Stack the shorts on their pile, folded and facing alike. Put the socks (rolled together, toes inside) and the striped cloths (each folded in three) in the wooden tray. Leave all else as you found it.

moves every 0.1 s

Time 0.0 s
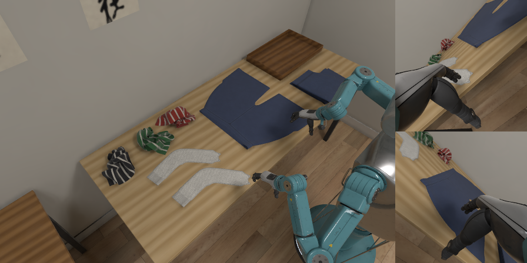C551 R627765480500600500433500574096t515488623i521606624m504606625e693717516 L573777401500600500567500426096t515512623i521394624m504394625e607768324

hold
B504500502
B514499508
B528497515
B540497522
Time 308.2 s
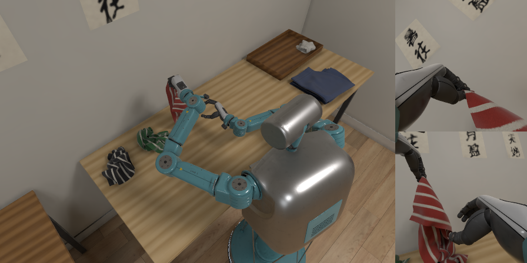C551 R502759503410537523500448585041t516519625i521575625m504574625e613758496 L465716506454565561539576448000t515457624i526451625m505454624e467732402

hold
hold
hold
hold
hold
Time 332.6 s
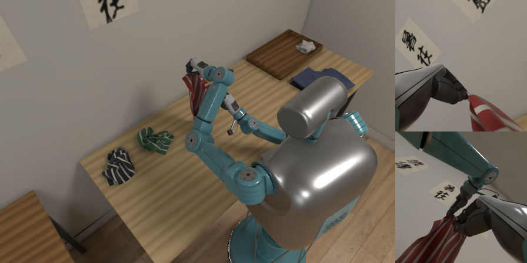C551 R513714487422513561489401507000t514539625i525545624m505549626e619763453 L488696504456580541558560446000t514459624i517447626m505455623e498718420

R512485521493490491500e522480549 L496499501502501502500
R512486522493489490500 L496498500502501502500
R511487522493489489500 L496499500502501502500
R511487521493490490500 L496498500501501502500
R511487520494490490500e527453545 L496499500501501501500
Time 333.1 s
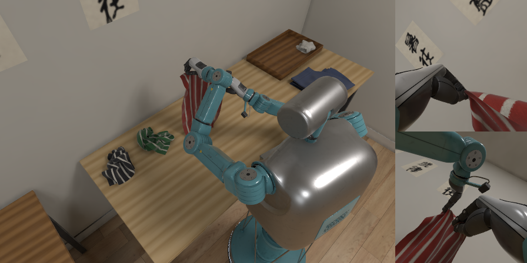C551 R519708497416533543470406514000t514539625i525545624m505549626e631748479 L486695504454577544556564446000t514459624i517447626m505455623e496719418

R509487517494490491500e531432549 L497499500501502501500
R506487518495492491500e530412548 L498499499501501501500
R502489522496494492500e521406535 L499499498501500501500
R499489524496495492500e512412520 L499498498501499501500
R497486525496494491500e506414509
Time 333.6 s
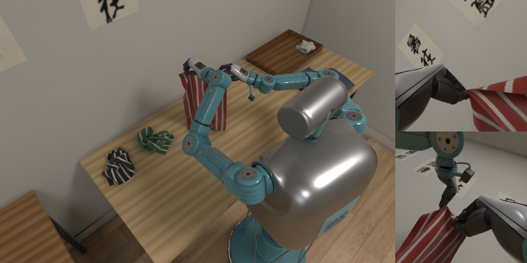C551 R520702507418549530454413516000t514539625i525545624m505549626e643707499 L485694504453576546554566447000t514459624i517447626m505455623e495719417

R497484529496493489500e501421500 L500498498501499501500
R497482532497493488500e497436494 L500497498
R496481531497493488500e491453493 L500496498501499501500
R495482530496493488500 L500498498501498501500
R495483531496493488500 L500498498
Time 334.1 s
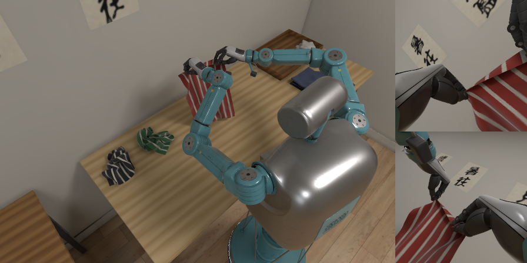C551 R518694523427566515435425513000t513539625i525545624m505550626e639678497 L485693503451574546554567450000t514459624i517447626m505455623e495719417

R497487523497495492500
R500494511499498496500 L498498498
L497499498500499500500
hold
hold
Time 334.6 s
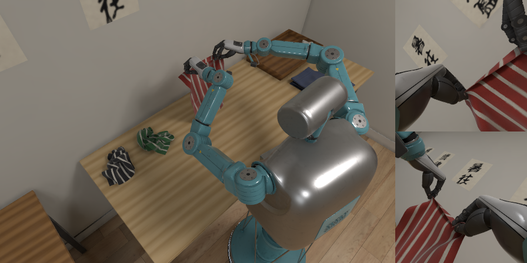C551 R517692526430571511430429512000t512540624i525544624m505552627e635674496 L485692503451574546554567450000t514459624i517447626m505455623e495719418

hold
hold
hold
hold
hold
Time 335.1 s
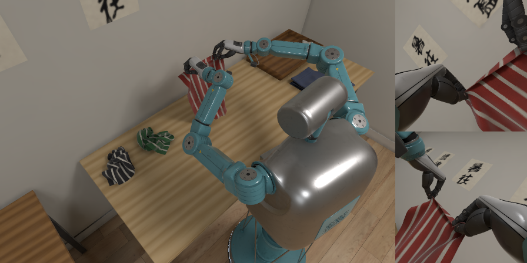C551 R517692526430571511430429512000t512540624i525544624m505552627e635674496 L485692503451574546554567450000t514459624i517447626m505455623e495719418

hold
hold
hold
hold
hold
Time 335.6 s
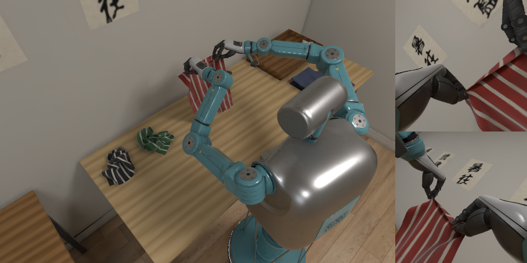C551 R517692526430571511430429512000t512540624i525544624m505552627e635674496 L485692503451574546554567450000t514459624i517447626m505455623e495719418

hold
hold
hold
hold
hold
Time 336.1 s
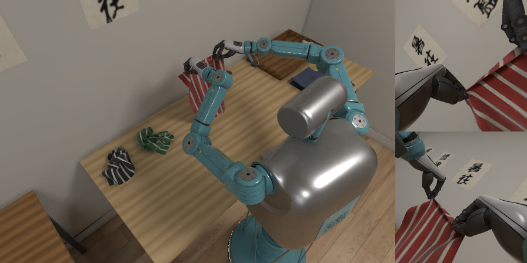C551 R517692526430571511430429512000t512540624i525544624m505552627e635674496 L485692503451574546554567450000t514459624i517447626m505455623e495719418

hold
hold
hold
hold
Ri495491496
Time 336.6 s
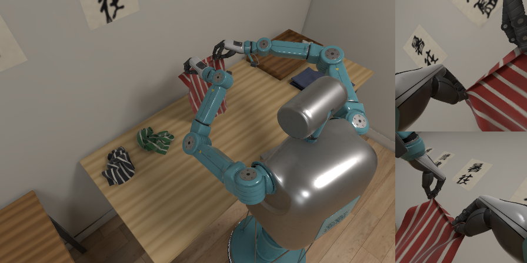C551 R517692526430571511430429512000t512540624i525544624m505552627e635674496 L485692503451574546554567450000t514459624i517447626m505455623e495719418

hold
hold
hold
hold
hold
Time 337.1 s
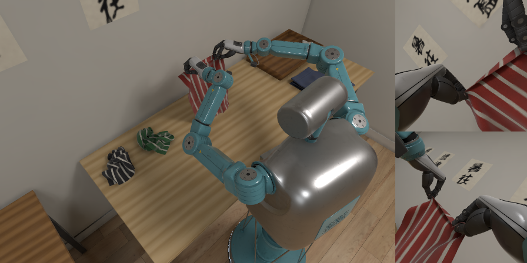C551 R517692526430571511430429512000t512540624i525544624m505552627e635674496 L485692503451574546554567450000t514459624i517447626m505455623e495719418

hold
hold
hold
hold
hold
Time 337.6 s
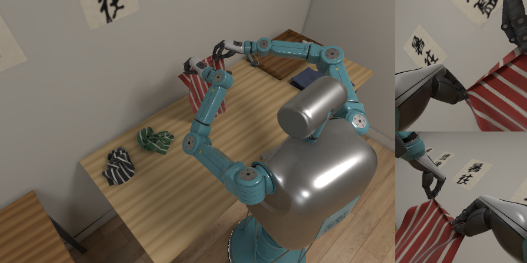C551 R517692526430571511430429512000t512540624i525544624m505552627e635674496 L485692503451574546554567450000t514459624i517447626m505455623e495719418

hold
hold
hold
hold
hold
